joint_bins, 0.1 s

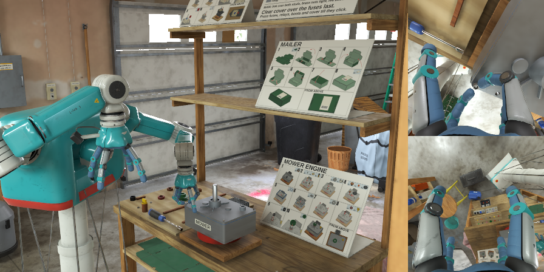R joints 73 75 -39 111 107 -113 -33, 388 -326 444, 0 1 -100, 0 100 1, 126, tips 0 -73 123, 72 0 123, 0 72 123, -72 0 123. L joints 43 57 -57 124 66 -91 -68, 346 245 148, 1 1 -100, 74 67 1, 13, tips 0 13 110, 85 0 117, 0 -13 110, -84 0 118. Torso joints 638. Base. Camera 906 -1187 751, -31 93 -21, 95 32 -2

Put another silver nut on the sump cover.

128 128 128 128 128 128 128 255 128 128 128 128 128 128 128 128 128 128 128 128 131 130 131 131 134 125 130 30 128 128 128 129 128 127 128 128 128 127 128 128 128 128 128 128
